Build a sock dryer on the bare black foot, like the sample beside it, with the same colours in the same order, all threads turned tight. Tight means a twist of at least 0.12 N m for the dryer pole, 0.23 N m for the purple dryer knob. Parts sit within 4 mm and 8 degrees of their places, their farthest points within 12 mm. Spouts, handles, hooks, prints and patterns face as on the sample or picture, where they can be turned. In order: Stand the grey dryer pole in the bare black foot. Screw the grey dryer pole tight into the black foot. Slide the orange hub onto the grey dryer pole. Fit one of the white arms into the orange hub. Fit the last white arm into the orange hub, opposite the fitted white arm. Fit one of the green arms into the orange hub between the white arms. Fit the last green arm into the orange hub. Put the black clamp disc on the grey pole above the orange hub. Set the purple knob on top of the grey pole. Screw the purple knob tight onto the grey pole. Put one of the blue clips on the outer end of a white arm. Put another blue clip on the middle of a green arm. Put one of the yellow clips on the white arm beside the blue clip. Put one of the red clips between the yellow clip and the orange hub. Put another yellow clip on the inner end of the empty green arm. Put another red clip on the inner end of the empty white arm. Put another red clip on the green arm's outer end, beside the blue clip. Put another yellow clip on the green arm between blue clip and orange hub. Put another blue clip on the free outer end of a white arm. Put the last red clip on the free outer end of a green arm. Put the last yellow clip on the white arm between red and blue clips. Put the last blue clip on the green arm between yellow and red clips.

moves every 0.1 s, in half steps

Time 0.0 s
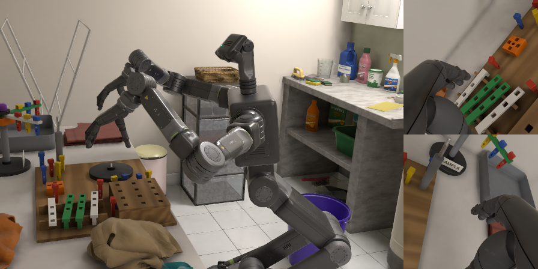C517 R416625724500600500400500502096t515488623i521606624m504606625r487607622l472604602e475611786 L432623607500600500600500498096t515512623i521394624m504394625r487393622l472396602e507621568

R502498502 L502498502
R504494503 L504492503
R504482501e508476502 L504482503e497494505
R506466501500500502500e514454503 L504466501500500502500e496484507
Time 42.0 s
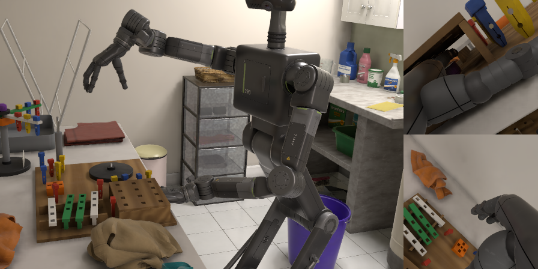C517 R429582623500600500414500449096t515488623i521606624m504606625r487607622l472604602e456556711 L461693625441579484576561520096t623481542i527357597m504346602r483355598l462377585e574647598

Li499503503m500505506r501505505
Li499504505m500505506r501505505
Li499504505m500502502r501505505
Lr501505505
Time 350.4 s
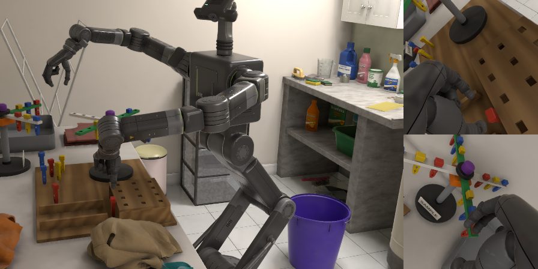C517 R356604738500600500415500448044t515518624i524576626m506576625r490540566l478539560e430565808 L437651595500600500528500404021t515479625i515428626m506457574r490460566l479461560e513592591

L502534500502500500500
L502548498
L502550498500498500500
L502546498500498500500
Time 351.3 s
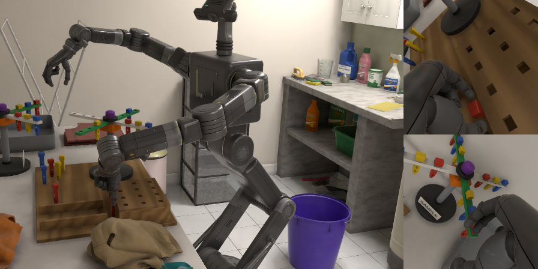C517 R356604738500600500415500448044t515518624i524576626m506576625r490540566l478539560e430566808 L437664595500600500529500404021t515479625i515428626m506457574r490460566l479461560e511599593

hold
Lt500494500i500506500
hold
Lt500495500i500507500
Lt500495500i500507500
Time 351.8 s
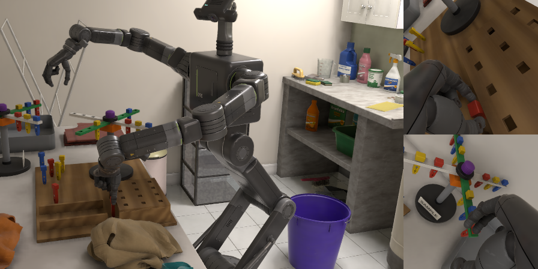C517 R356604738500600500415500448044t515518624i524576626m506576625r490540566l478539560e430566808 L437664595500600500529500404012t515473625i515435626m506457574r490460566l479461560e511599593

Lt500495500i500507500
Lt500495500i501507500
Lt500496499i501506498
Lt501489496i502512495m500500498r500500497l500500498
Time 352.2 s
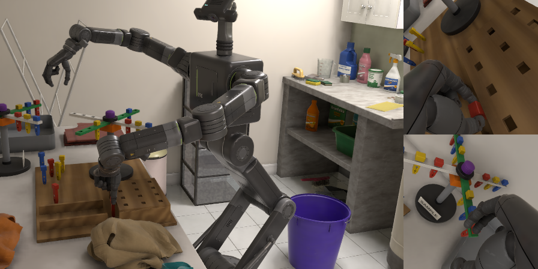C517 R356604738500600500415500448044t515518624i524576626m506576625r490540566l478539560e430566808 L437664595500600500529501404009t515471625i516439626m506457574r490460566l478461560e511599593

Lt502483494i503517493m500500497l501500497
Lt502482494m500500497r500500497
L504484501m500500497r500500497l501499497
L504462501m500500497r500500497
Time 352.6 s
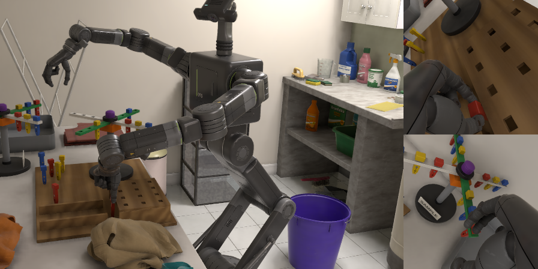C517 R356604737500600500415500448044t515518624i524576626m506576625r490540566l478539560e430566808 L437663595500600500529500404008t515470624i517440625m506456570r490460562l479460556e511598593

L487436503502492502500m500500497r500500497l500500498
L460422508503478505500m500500497r500500497l500500498
L430420514507462506500
L402426519509448508500m500500497r500499497l500499498e466470518
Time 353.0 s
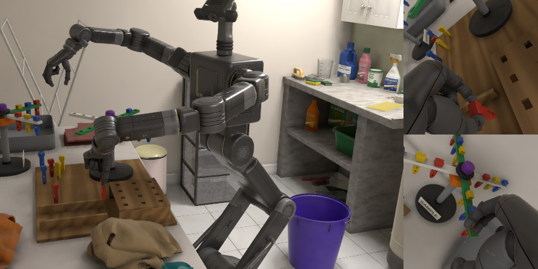C517 R356604738500600500415500448044t515518624i524576626m506576625r490540566l478539560e430566808 L426648597497600503546505411008t515470624i517440625m506456567r490460559l479460553e510593593

L389432524511440508500e454472523
L386434528513440509500m500500497l500499498e451474529
L389432533513444509500e452474533
L392432539513450507500m500499498r500499499e444474544
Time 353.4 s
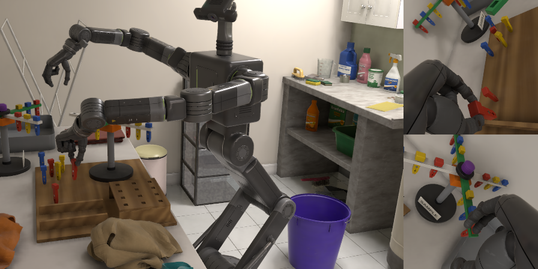C517 R356604738500600500415500448044t515518624i524576626m506576625r490540566l478539560e430566808 L405637603490599509574513434008t515470624i517440625m506456564r490459557l478459551e500587599

L400428551509462508500e443470550
L409426567505478507500e438468563
L433430588497500505500r499498499e442466564
L466436609491526504500e452466558
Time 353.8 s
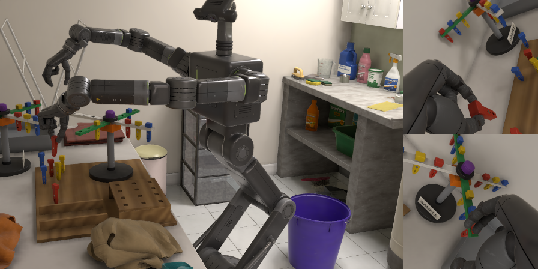C517 R356604738500600500415500448044t515518624i524576626m506576625r490540566l478539560e430566808 L386621619485598510582518445008t515470624i517440625m506455563r490457556l478458551e488581610

L493440623487536503500
L513450629488530500500
L525456630491516496500
L529462630493502493500e502446513
